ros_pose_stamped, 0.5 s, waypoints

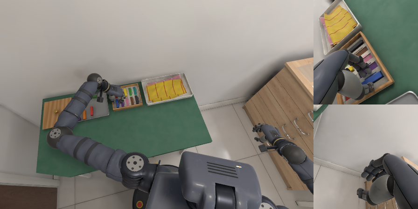R 442 -300 111, 17 4 -99, 95 25 17, 25, tips 15 27 125, 21 67 125, 4 67 125, -12 67 121, -28 69 109. L 425 499 39, -9 13 -99, -49 86 16, 18, tips 15 -30 124, 23 -63 125, 6 -63 125, -10 -40 65, -21 -39 59. Base. Camera 20 145 924, 46 11 -88, 30 -95 3
right_pose: {position: {x: 0.4420, y: -0.3003, z: 0.1114}, orientation: {x: 0.609, y: 0.789, z: 0.067, w: 0.054}}
right_gripper: {position: 0.0249}
right_thumb: {thumb_x: 0.0150, thumb_y: 0.0269, thumb_z: 0.1245}
right_index: {index_x: 0.0209, index_y: 0.0669, index_z: 0.1250}
right_middle: {middle_x: 0.0039, middle_y: 0.0667, middle_z: 0.1254}
right_ring: {ring_x: -0.0123, ring_y: 0.0672, ring_z: 0.1213}
right_little: {little_x: -0.0277, little_y: 0.0691, little_z: 0.1093}
left_pose: {position: {x: 0.4248, y: 0.4985, z: 0.0393}, orientation: {x: 0.254, y: -0.964, z: -0.075, w: 0.027}}
left_gripper: {position: 0.0178}
left_thumb: {thumb_x: 0.0150, thumb_y: -0.0303, thumb_z: 0.1240}
left_index: {index_x: 0.0234, index_y: -0.0632, index_z: 0.1255}
left_middle: {middle_x: 0.0059, middle_y: -0.0629, middle_z: 0.1249}
left_ring: {ring_x: -0.0098, ring_y: -0.0399, ring_z: 0.0653}
left_little: {little_x: -0.0214, little_y: -0.0393, little_z: 0.0594}
base: {forward: 0.0000, left: 0.0000, turn_left: 0.000}

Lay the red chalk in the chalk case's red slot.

right_thumb: {thumb_x: 0.0154, thumb_y: 0.0263, thumb_z: 0.1240}
right_middle: {middle_x: 0.0039, middle_y: 0.0667, middle_z: 0.1253}
right_little: {little_x: -0.0276, little_y: 0.0693, little_z: 0.1093}
left_pose: {position: {x: 0.4250, y: 0.4986, z: 0.0649}, orientation: {x: 0.254, y: -0.964, z: -0.075, w: 0.027}}
left_gripper: {position: 0.0184}
left_thumb: {thumb_x: 0.0151, thumb_y: -0.0301, thumb_z: 0.1240}
left_index: {index_x: 0.0234, index_y: -0.0631, index_z: 0.1255}
left_middle: {middle_x: 0.0059, middle_y: -0.0630, middle_z: 0.1249}
left_ring: {ring_x: -0.0098, ring_y: -0.0404, ring_z: 0.0662}
left_little: {little_x: -0.0207, little_y: -0.0389, little_z: 0.0596}
base: {forward: -0.0001, left: 0.0000, turn_left: 0.000}
